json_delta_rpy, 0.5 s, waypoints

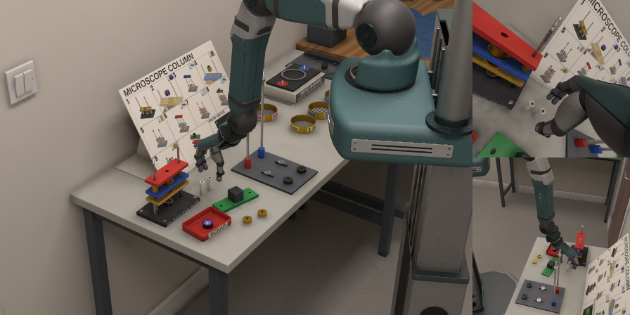R 461 -346 63, 0 0 -100, 74 -67 0, 53, tips 15 13 124, 24 81 126, 7 81 126. Base. Camera 172 1423 1220, 10 -84 -53, -99 -12 0

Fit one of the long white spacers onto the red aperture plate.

{"arm": {"position": {"x": 3.2, "y": -0.7, "z": -28.0}, "grip": 0.37, "thumb": {"thumb_x": 0.1, "thumb_y": 8.7, "thumb_z": 0.0}, "index": {"index_x": 0.0, "index_y": -9.4, "index_z": 0.0}, "middle": {"middle_x": 0.0, "middle_y": -9.2, "middle_z": 0.0}}, "base": {"forward": 0.1, "left": 0.0, "turn_left": 0.0}}
